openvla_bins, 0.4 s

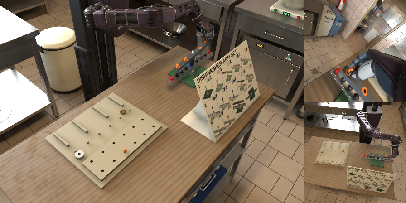R 303 -348 1494, 6 74 67, 92 22 -33, 5, tips 13 30 104, 21 49 105, 5 46 105, -9 36 47, -18 35 43. Base. Camera 913, 1 -73 -68

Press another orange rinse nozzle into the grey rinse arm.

129 125 124 131 130 126 0 128 129 127 128 127 128 128 128 128 128 128 128 128 128 128 128 128 128
